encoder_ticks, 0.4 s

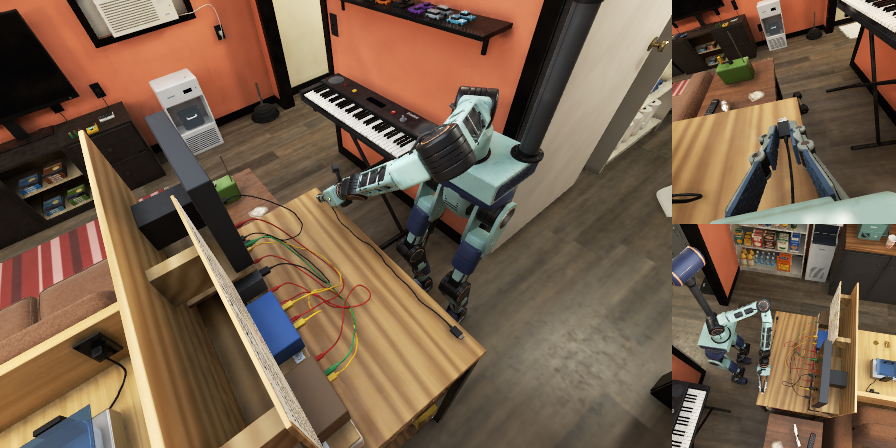R joints -31 72 -50 125 51 -3 44, 389 -311 54, 4 -76 -65, -100 -6 0, 19. Torso joints 429. Base. Camera 800 487 889, -32 -58 -74, -80 59 -11
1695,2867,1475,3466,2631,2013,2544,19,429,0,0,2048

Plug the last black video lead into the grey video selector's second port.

1756,2613,1506,3605,2425,1820,2444,0,429,0,0,2048
